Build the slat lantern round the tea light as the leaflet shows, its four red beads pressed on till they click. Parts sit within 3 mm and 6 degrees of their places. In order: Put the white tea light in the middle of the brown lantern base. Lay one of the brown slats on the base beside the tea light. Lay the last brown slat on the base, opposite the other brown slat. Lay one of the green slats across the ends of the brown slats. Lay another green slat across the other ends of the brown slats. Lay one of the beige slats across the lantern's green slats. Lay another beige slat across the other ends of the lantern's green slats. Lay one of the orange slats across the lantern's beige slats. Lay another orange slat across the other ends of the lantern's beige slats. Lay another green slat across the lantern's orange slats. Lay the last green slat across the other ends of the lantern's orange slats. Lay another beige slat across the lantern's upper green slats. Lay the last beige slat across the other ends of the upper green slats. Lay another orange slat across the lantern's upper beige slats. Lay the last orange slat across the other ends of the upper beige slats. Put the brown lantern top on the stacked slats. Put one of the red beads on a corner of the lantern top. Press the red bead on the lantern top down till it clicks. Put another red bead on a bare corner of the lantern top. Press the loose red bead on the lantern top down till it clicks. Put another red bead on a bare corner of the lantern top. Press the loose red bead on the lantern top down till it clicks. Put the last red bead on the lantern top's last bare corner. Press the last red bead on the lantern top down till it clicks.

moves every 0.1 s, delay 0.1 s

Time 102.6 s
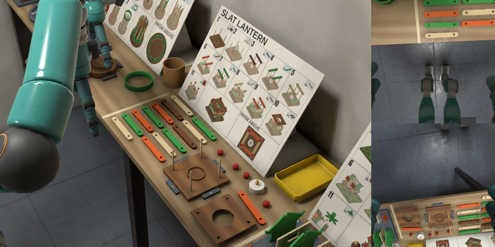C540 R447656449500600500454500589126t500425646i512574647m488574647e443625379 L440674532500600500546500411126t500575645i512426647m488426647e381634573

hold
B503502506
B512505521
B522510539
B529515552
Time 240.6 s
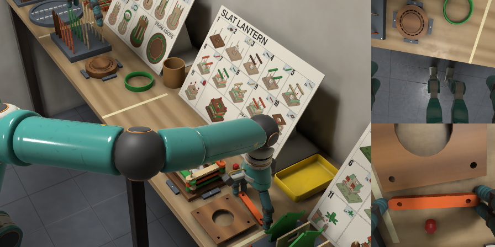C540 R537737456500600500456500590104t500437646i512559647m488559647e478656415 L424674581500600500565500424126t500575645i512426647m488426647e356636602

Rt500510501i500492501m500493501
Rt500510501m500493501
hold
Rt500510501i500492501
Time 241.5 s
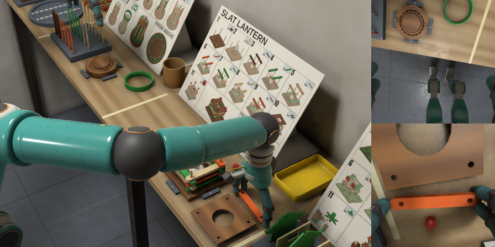C540 R537733456500600500456500590102t500439646i512558647m488558647e477654415 L424674581500600500565500424126t500575645i512426647m488426647e356636602

R491460505500498500500
R482455510499497500500
R472458516500497500500
R464468520500496501500
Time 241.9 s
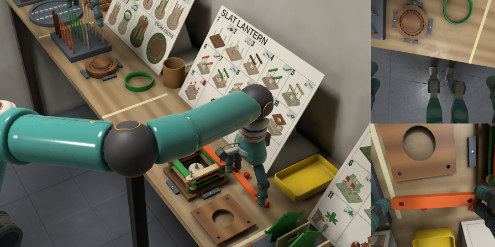C540 R527713462501600501452500588101t500439646i512557647m488558647e474648410 L424674581500600500565500424126t500575645i512426647m488426647e356636602

R458483524499496501500
R454496527499496500500
R452503527500496500500
R454505526500497501500
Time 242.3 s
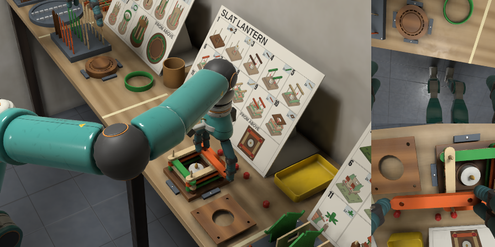C540 R509711471501600500447501585101t500439646i512557647m488558647e471647406 L424674581500600500565500424126t500575645i512426647m488426647e356636602

R463506521500498501500
R475505515501498501500
R488502507
R496500502
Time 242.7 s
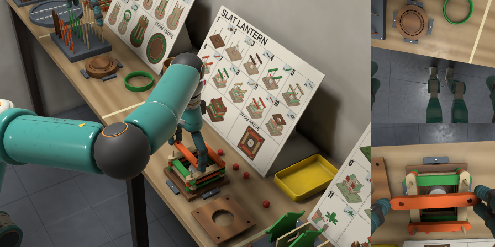C540 R497713478501600500445500584101t500439646i512557647m488558647e472647407 L424674581500600500565500424126t500575645i512426647m488426647e356636602

hold
hold
R496503498
R493505496500501500500
R495507496
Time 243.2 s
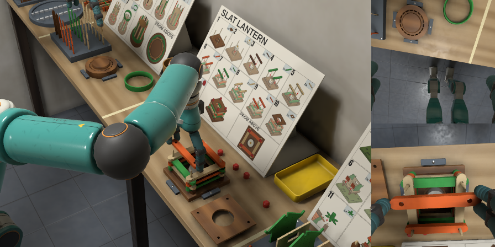C540 R496713477500600500445500584101t500439646i512557647m488558647e471647406 L424674581500600500565500424126t500575645i512426647m488426647e356636602

R498508499
R500509500
R500509500e500498501
R500512500
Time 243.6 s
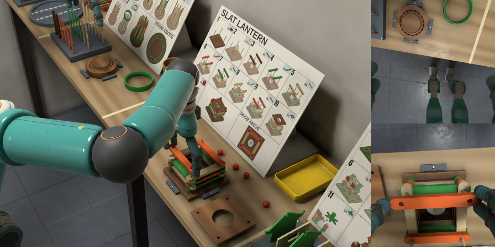C540 R495717477500600500446500584101t500439646i512557647m488558647e471647406 L424674581500600500565500424126t500575645i512426647m488426647e356636602

R500513501
R500510500
hold
hold
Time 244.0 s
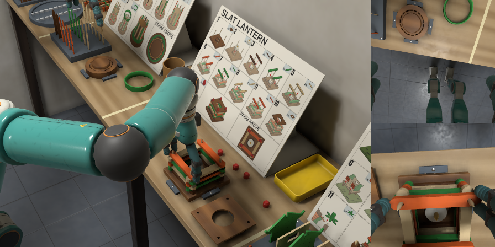C540 R495721477500600500446500584101t500439646i512557647m488558647e472648407 L424674581500600500565500424126t500575645i512426647m488426647e356636602

hold
Rt500505502i500497501m500496501
Rt500498501i500504501m500504501
Rt500493500i500509500m500509500
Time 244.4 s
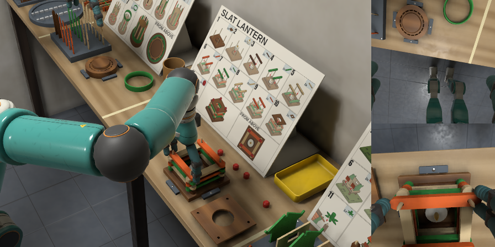C540 R495721477500600500446500584102t500439646i512558647m488558647e472648406 L424674581500600500565500424126t500575645i512426647m488426647e356636602

Rt500492499i500510499m500509499
Ri500508499m500507499
Rt500497499i500503499m500503499
Rm500501500
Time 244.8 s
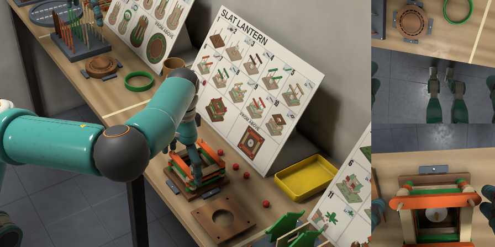C540 R495721477500600500446500584119t500431645i512568647m488568647e472648406 L424674581500600500565500424126t500575645i512426647m488426647e356636602

hold
hold
hold
R500487500t500497500i500504500m500503500
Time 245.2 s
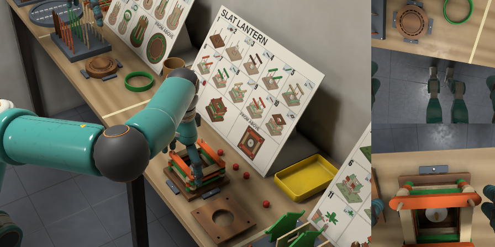C540 R495721477500600500446500584120t500431645i512568647m488568647e472648406 L424674581500600500565500424126t500575645i512426647m488426647e356636602

R501475499500502500500t500494500i500506500m500506500
R505474493500510500500
R511480486499519500500
R517489479500527501500
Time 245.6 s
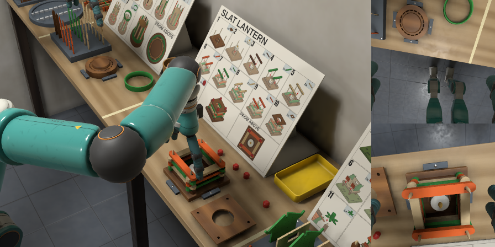C540 R498711474500600500459500591126t500425645i512574646m488574646e470647404 L424674581500600500565500424126t500575645i512426647m488426647e356636602

R520497474500532501500
R521500472500534500500
R521501473500534500500
R520506475500534500500
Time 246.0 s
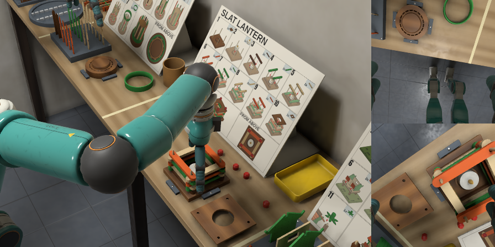C540 R508711461500600501514499599126t500425645i512574646m488574647e467648399 L424674581500600500565500424126t500575645i512426647m488426647e356636602

R519513477499535500500
R517520479499535500500
R516524481500534500500
R515525482500533500500
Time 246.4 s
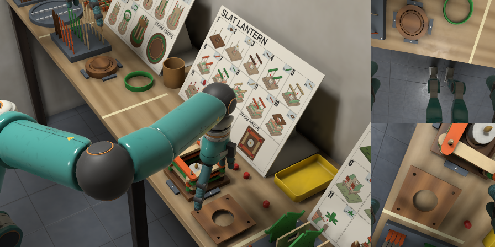C540 R515718453500600500557500582126t500425645i512574646m488574647e466649397 L424674581500600500565500424126t500575645i512426647m488426647e356636602

R513523483500531500500
R510517488500523499500
R506510492500515499500
R503504496500507500500
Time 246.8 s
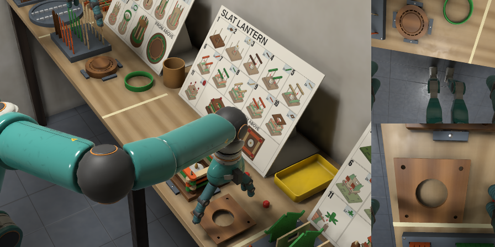C540 R520726447500600500583500555126t500425645i512574646m488574647e466650397 L424674581500600500565500424126t500575645i512426647m488426647e356636602

R501501499
hold
hold
R499510499t500506500i500495500m500496500
R498519499m500495500
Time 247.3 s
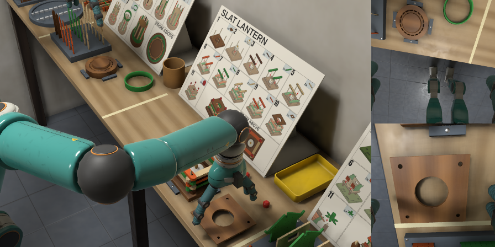C540 R520728447500600500583500555126t500426645i512573647m488573647e466650397 L424674581500600500565500424126t500575645i512426647m488426647e356636602

R499518499m500495500
R500512500500501500500t500506502i500496501m500496501
R500510500t500499501i500499500m500501500
R500509500t500499500m500500499
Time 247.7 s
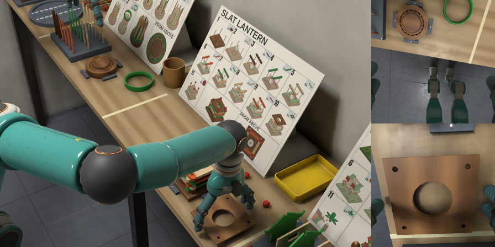C540 R519734447500600500584500555118t500432646i512567647m488568647e467651398 L424674581500600500565500424126t500575645i512426647m488426647e356636602

R500506500i500501499m500501499
Ri500501500
Ri500501500
hold
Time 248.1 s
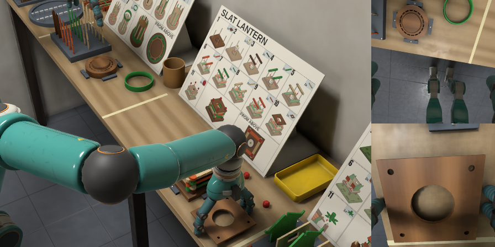C540 R519736447500600500584500555121t500430645i512569647m488569646e468652398 L424674581500600500565500424126t500575645i512426647m488426647e356636602

Rt500505500i500496500m500495500
Ri500495500
Rt500505500m500495500
Rt500503500i500496500m500495500
Rt500502500i500496500m500495500
Rt500502500i500496500m500495500
Rt500498500i500496500m500500501
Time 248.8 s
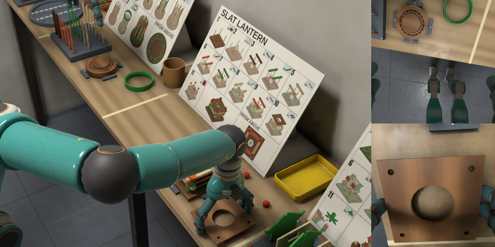C540 R519736447500600500584500555108t500436645i512561647m488560646e468652398 L424674581500600500565500424126t500575645i512426647m488426647e356636602

Rt500499500i500501500m500499500
Rt500504501i500498500m500496500
Rt500509502i500495501m500493501
Rt500511502i500493501m500492501
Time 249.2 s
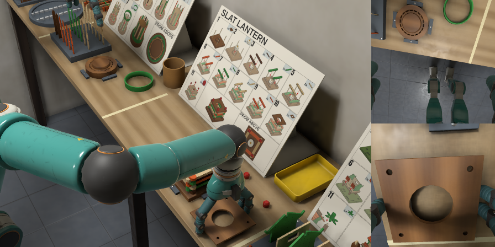C540 R519736447500600500584500555105t500437646i512559647m488559647e468652398 L424674581500600500565500424126t500575645i512426647m488426647e356636602

hold
Rt500510501i500493501m500491501
hold
Ri500492501
hold
R500497500
R500491500
R499478501
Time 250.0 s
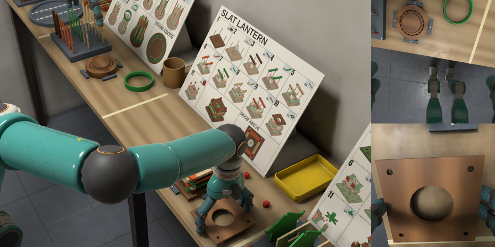C540 R519733447500600500584500555105t500437645i512559647m488559647e467651398 L424674581500600500565500424126t500575645i512426647m488426647e356636602

R498466504
R494455514
R489452525
R484464539
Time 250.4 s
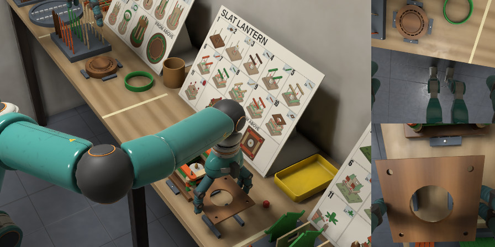C540 R517716453500600501584500555105t500437645i512559647m488559647e466649397 L424674581500600500565500424126t500575645i512426647m488426647e356636602

R480481551499499500500
R478494556e518496529
R478501555e517495531
R483502543
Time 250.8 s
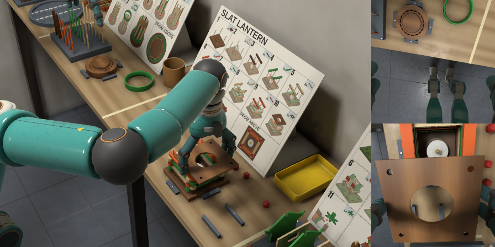C540 R506712478500600500583500555105t500437645i512559647m488559647e473647409 L424674582500600500565500424126t500575645i512426647m488426647e356636602

R489501527
R494501513
R498501504
hold
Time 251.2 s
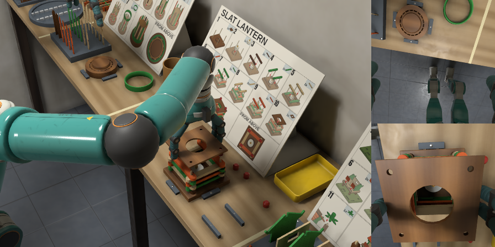C540 R503712483500600500583500555105t500437645i512559647m488559647e475647414 L424674581500600500565500424126t500575645i512426647m488426647e356636602

hold
R501508500500501501500
R502516501500501502500
R502516501
R501511500
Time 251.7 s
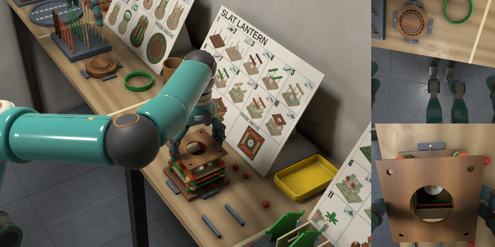C540 R504716484498600500584502554105t500437645i512559647m488559647e476649415 L424674581500600500565500424126t500575645i512426647m488426647e356636602

R500508500
R500507500
R500507500
R500507500
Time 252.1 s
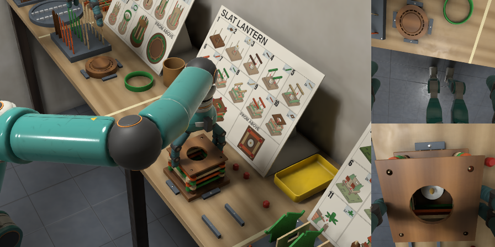C540 R504720483498600500584502554105t500437645i512559647m488559647e476650415 L424674581500600500565500424126t500575645i512426647m488426647e356636602

R500505500
hold
hold
hold
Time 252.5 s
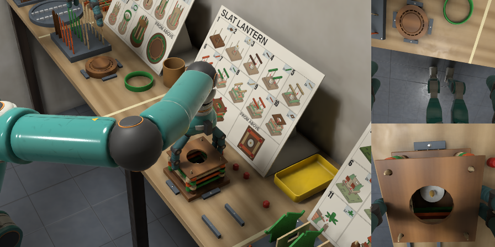C540 R504722483498600500584502555105t500436645i512559647m488559647e476650415 L424674581500600500565500424126t500575645i512426647m488426647e356636602

Rt500505501i500497501m500496501
Rt500499500i500500501m500500501
Rt500498500i500501500m500502500
Rt500497500i500502500m500502500
Rt500497500i500504500m500504500
Rt500495500i500506500m500507500
Rt500498500
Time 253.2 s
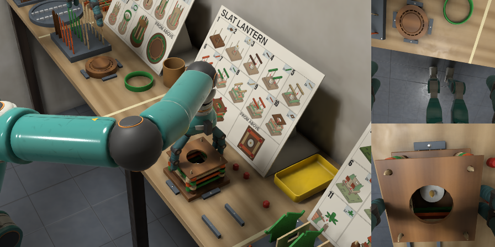C540 R504722483498600500584502555117t500431645i512565647m488565647e476650415 L424674581500600500565500424126t500575645i512426647m488426647e356636602

Ri500503500
hold
Rt500501500
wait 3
R500487500500500499500t500509500i500493499m500492500
R501474499500499498500t500513500i500489499m500488500
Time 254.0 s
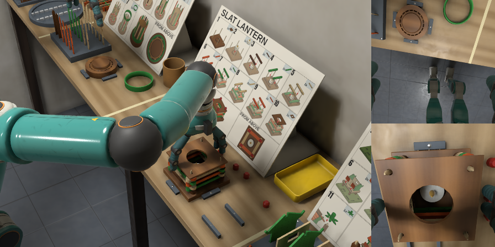C540 R504721483498600500584502554118t500432645i512567647m488567647e476649415 L424674581500600500565500424126t500575645i512426647m488426647e356636602

R508472494500490499500i500489500m500488500
R518479489500480500500t500507500i500488500m500489500
R528489483500473500500t500504500i500487500m500488500
R534497480500468500500t500504500i500488500m500488500
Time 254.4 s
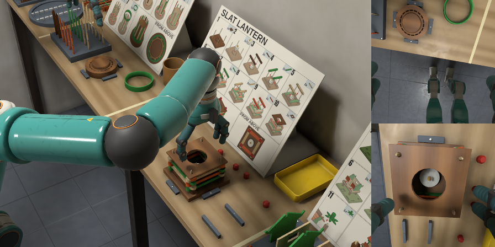C540 R511710479500600500567500574088t500445645i512550647m488551647e475648413 L424674581500600500565500424126t500575645i512426647m488426647e356636602

R536500479500465500500t500506500i500488500m500488500
R535502479500465500500t500508500i500488500m500488500e503502505
R534506480500465499500t500509500i500488500m500488500e503501506
R533511481500464499500t500509500i500488500m500488500
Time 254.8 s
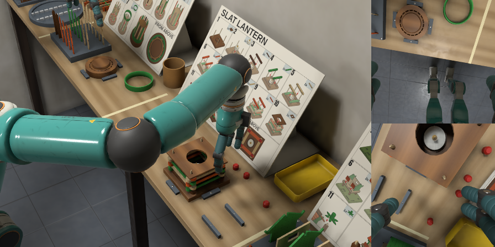C540 R525711471499600500528500596070t500452645i512538647m488539647e476650415 L424674581500600500565500424126t500575645i512426647m488426647e356636602

R531517483500464499500t500509500i500488500m500488500
R529522483500465499500t500510500i500488500m500488500
R527524484500466499500t500512500i500489500m500489500
R525523486500468499500t500512500i500495500m500495500
